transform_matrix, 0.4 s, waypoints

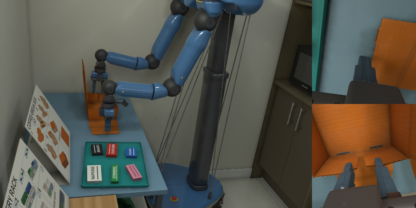R 551 -161 883, 7 0 -100, 100 3 7, 38. L 531 247 842, 0 0 -100, 3 -100 0, 0. Base. Camera 703 1742 1648, -24 -88 -40, -97 23 9
right matrix: -0.034 0.997 0.067 0.551 0.999 0.034 0.000 -0.161 -0.003 0.067 -0.998 0.883; gripper: 0.038
left matrix: 1.000 0.029 0.000 0.531 0.029 -1.000 -0.001 0.247 0.000 0.001 -1.000 0.842; gripper: 0.000
base: 0.000 0.000 0.000

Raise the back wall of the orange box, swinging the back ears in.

right matrix: -0.033 0.995 0.099 0.549 0.999 0.033 0.005 -0.161 0.002 0.099 -0.995 0.874; gripper: 0.040
left matrix: 1.000 0.029 -0.001 0.531 0.029 -1.000 0.000 0.247 -0.001 0.000 -1.000 0.841
base: 0.001 0.000 0.000
